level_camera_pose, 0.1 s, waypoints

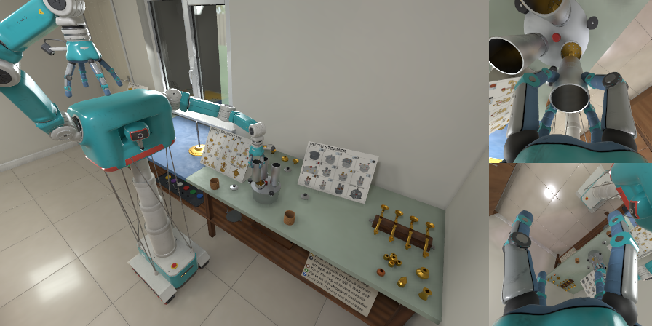R -451 183 696, 0 100 0, 62 0 79, 126, tips 0 -73 123, 72 0 123, 0 72 123, -72 0 123. L 65 705 1057, 1 100 0, 66 0 -75, 44, tips 0 29 122, 30 0 122, 0 -29 122, -28 0 122. Base. Camera 970, 0 55 84, 100 0 0
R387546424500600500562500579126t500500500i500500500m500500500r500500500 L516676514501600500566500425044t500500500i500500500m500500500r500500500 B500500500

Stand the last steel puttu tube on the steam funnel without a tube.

R387546424500600500561500579126 L521677514501600500565500424030t500473486i463499479m499536480r535499480
